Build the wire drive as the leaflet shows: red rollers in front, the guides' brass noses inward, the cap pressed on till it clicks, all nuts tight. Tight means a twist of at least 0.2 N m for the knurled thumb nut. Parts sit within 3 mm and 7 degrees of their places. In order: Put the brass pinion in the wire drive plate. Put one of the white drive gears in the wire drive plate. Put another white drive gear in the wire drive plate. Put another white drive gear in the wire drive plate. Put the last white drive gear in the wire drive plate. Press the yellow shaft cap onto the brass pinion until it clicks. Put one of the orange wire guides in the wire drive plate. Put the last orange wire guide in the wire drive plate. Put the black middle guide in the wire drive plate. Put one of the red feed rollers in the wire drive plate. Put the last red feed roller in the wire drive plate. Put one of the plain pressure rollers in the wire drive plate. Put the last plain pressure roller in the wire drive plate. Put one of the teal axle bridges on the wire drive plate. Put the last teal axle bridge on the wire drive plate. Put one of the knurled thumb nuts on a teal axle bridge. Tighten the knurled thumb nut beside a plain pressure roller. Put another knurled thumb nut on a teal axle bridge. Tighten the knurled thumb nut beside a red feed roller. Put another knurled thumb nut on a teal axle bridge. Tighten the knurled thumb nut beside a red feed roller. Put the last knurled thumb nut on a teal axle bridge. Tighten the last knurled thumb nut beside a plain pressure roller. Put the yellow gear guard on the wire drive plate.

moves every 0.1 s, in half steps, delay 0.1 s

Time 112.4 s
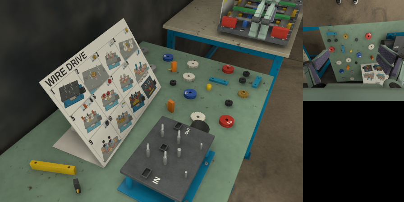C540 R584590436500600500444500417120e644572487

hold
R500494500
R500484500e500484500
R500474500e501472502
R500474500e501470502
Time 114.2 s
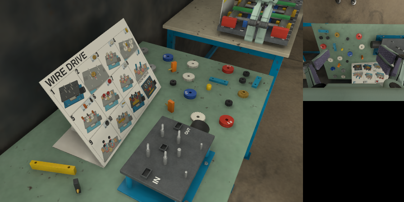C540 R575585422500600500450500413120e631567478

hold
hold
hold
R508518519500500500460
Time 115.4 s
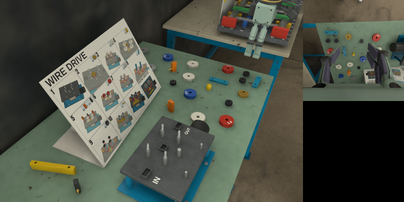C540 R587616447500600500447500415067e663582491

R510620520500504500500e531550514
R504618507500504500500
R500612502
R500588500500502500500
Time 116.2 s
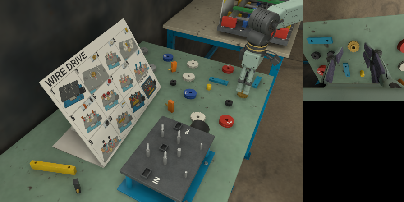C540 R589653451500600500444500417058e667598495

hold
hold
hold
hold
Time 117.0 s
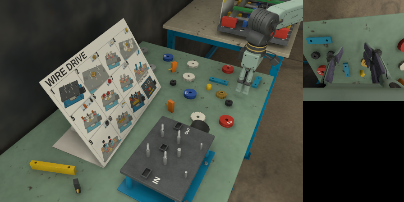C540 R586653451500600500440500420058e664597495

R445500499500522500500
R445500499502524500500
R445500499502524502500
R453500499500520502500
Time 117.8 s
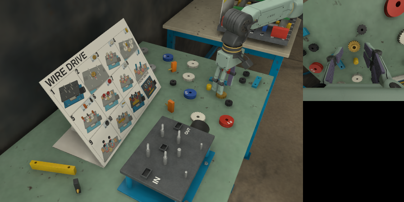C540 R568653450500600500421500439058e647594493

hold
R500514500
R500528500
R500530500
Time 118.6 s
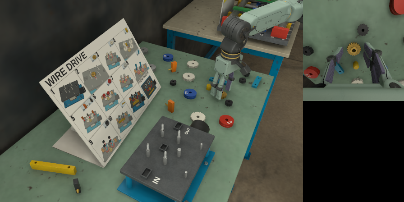C540 R568660450500600500421500439058e647598494

hold
R500500500
R500500500500500500460
R500500500500500498460
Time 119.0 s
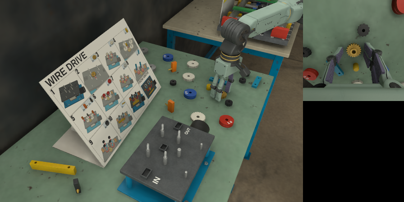C540 R568661450500600500421500439057e647598494

R500500500500500500460
R500500500500500500460
R500500500500500500460
R500500500500500500463
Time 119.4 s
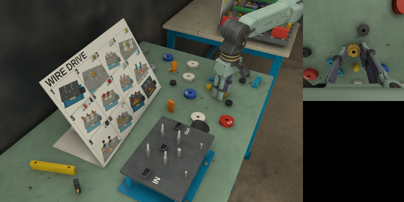C540 R568661450500600500421500439037e647598494

hold
hold
hold
hold
R500476500
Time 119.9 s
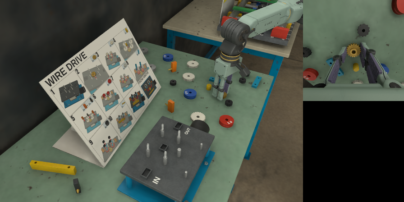C540 R568661450500600500421500439036e647598494

R498448498
R491422487
R484410469
R468424441
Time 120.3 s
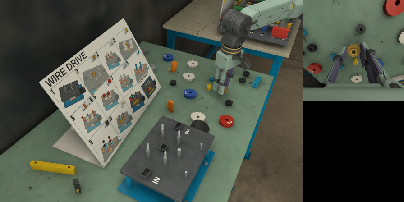C540 R567651449500600500421500439036e646593493

R453448416
R443464399
R440470396
R443472397
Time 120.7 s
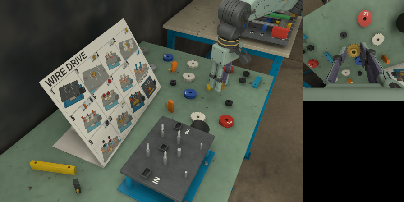C540 R556637430501600501421501439036e625584483

R443474397
R443474397
R440472396
R440472396
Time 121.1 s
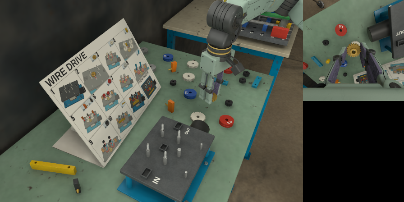C540 R544632408501600500421501439036e606580468

R443472397
R443474399
R441472400
R441472398
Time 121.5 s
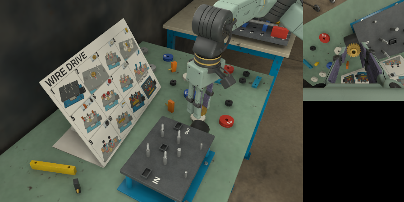C540 R532626386501600500421501439036e591577448

R444478401
R449498408
R459522429
R473540458498498502500
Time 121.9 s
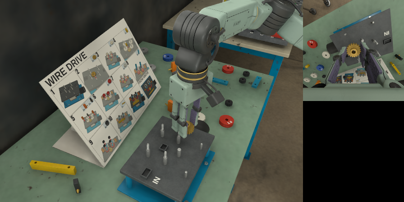C540 R520623365501600500421501439036e581579427

R489546488
R498532502
hold
hold
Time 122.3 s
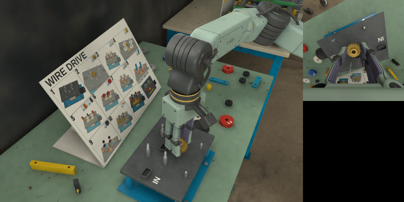C540 R518630362500600500421500438036e580582427

hold
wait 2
R502506502
R502512502
R502514502
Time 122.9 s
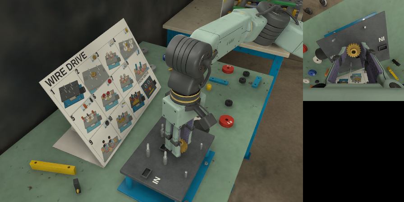C540 R518631362500600500421500438036e580582427

R500514500
R500516500
R500518500
R500520500
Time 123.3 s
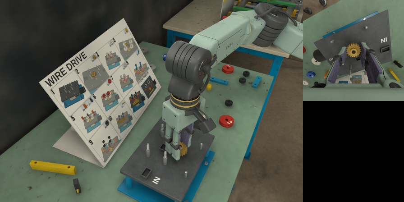C540 R518635362500600500421500438036e580584428

R500520500
R500518500
R500514500
R500508500
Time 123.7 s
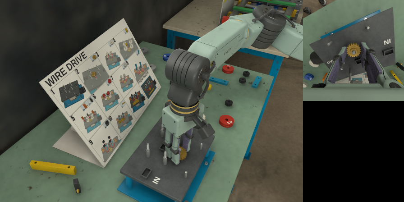C540 R518639362500600500421500438036e579586429

hold
hold
R500500500500500500510
R500500500500500500506
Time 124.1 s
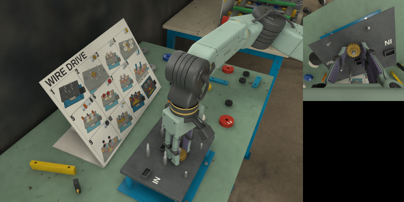C540 R518639362500600500421500438038e579586429

hold
hold
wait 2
R500476500
R500450500e508468490
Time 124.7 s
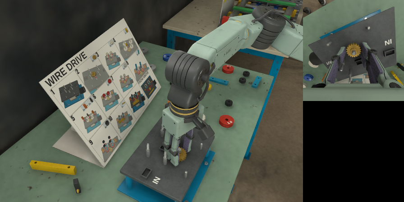C540 R518639362500600500421500438042e580586429

R502432500500502500500e509462486
R503432505500506500527
R513448536500520500500
R527468572502534500500
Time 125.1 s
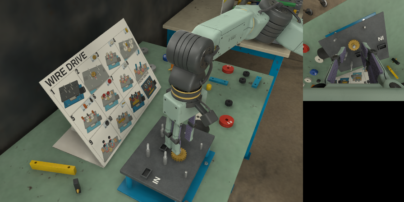C540 R519625363500600500419500441045e582578429

R538488598500540500500
R544504609500540498500e547500605
R548512619500542498500e551516610
R548514619500542498500
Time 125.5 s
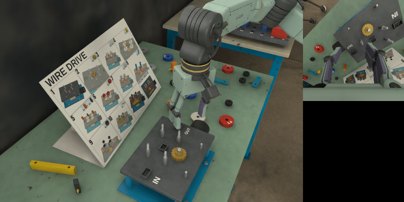C540 R526623381499600500407499463069e590576444

R546516619500542498500
R546524617502544498500
R541550604502550498500
R535578583500552498500
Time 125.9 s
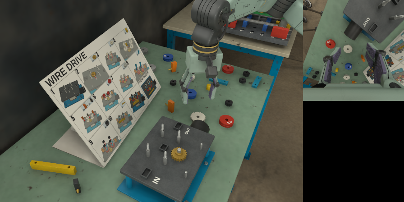C540 R536627406499600500400499494069e604577465

R520598551500548500500
R509604525500540500500
R503586505500530498500
R502564502500522498500
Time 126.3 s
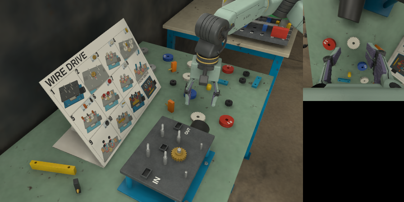C540 R541648418500600500405500531069e611585475

R500532500500512500500
R500512500
hold
hold
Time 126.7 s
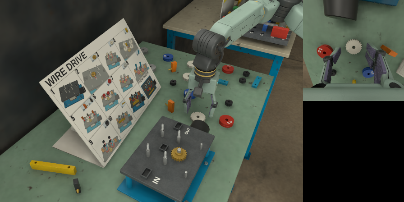C540 R541655418500600500408500538069e611587475

R498514500
R498528500
R500530500
R500524500
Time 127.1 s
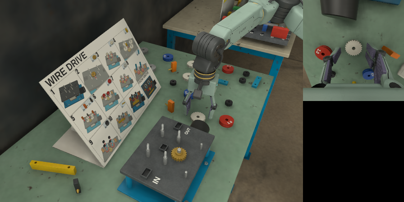C540 R541657418500600500408500538069e610588476

R500514500
hold
hold
R500500500500500500460
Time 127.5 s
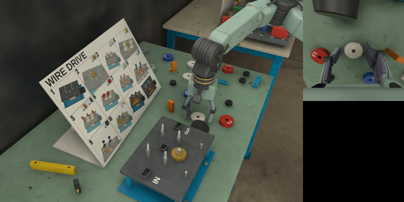C540 R541661418500600500408500538069e610590476

R500500500500500500460
R500500500500500500460
R500500500500500500460
R500500500500500500460
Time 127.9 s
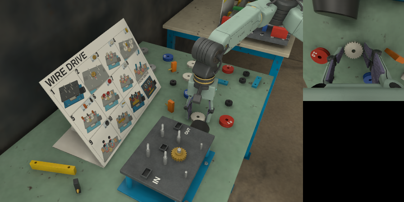C540 R541661418500600500408500538048e610590476

R500500500500500500460
R500500500500500500490
R500500500500500500490
R500500500500500500490
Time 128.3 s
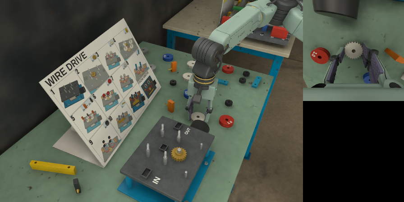C540 R541661418500600500407500538047e610590476

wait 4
R500474500
R500444500
R499414496502502500500
R493400487e497468484
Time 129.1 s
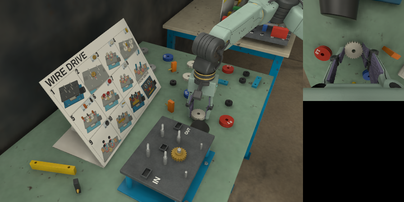C540 R541653418500600500408500538047e611585475

R480400459500502500500e471482469
R466416431500504500500e449484449
R455438409
R451452396500502500500
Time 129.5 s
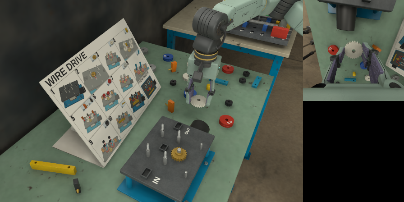C540 R537635411500600500408500540047e606581469

R450460392500502500500
R450462394500504502500
R451466398
R455472409500502502500
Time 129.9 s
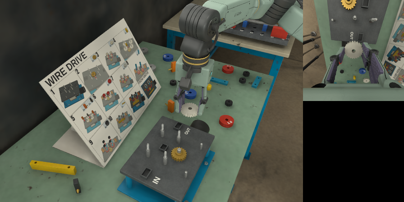C540 R525625386501600501409500542047e588577444

R467498437498502502500
R480522463498502502500
R491522487
hold
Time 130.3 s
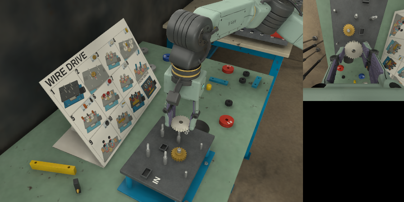C540 R519625374500600500410500543047e584579435

R500500500
hold
R500502500
R500508500
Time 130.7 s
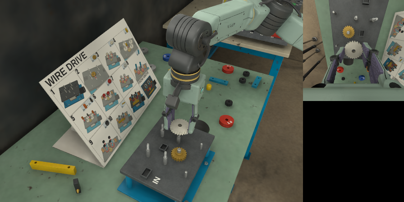C540 R519625373500600500410500543047e584579435

R500514500
R500522502
R500528500
R500528500
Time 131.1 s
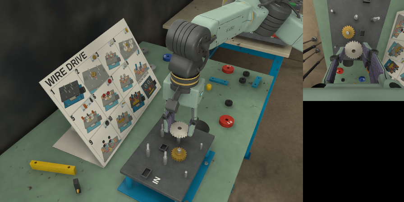C540 R519630374500600500410500543047e584581436

R500526500
R500522500
R500518500
R500520500
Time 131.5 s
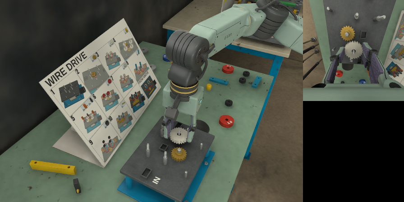C540 R519635373500600500410500543047e583583437

R500524500
R500524502
R500518502
R500510500
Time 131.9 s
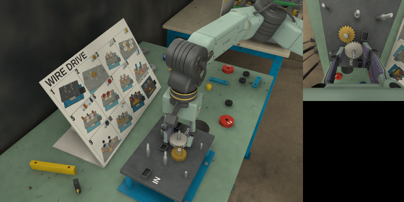C540 R519639373500600500410500543047e583585438

hold
hold
R500502500500500500510
R500502500500500500507
hold
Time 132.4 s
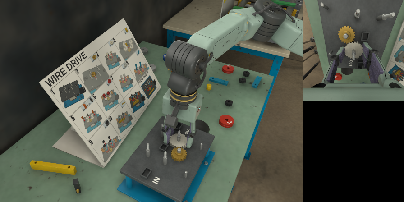C540 R519640373500600500410500543048e583585438

hold
hold
hold
R500474500
R500446500
